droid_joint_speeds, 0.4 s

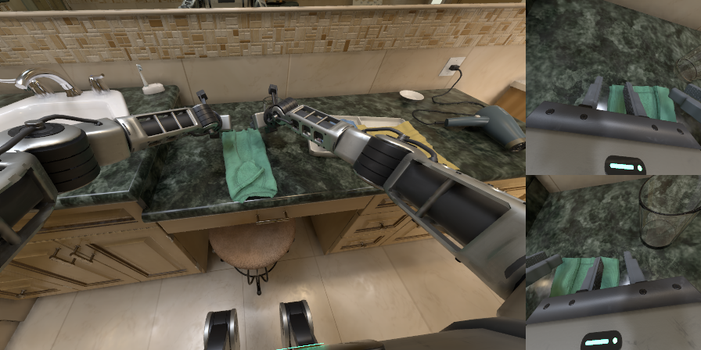R joints 68 9 -68 42 -127 34 15, 734 -55 46, 72 32 -62, 36 -93 -6, 38. L joints 80 13 -100 52 -135 39 66, 721 88 44, 76 -7 -64, -5 -100 5, 38. Torso joints 316. Base. Head -6 48. Camera 119 -8 433, 67 -7 -74, -10 -99 0

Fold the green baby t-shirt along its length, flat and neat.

[0.00, 0.00, 0.00, 0.00, 0.00, 0.00, 0.00, 0.65, 0.00, 0.00, 0.01, 0.00, 0.00, 0.00, 0.00, 0.66, 0.000, 0.000, 0.000, 0.000, 0.00, 0.00]
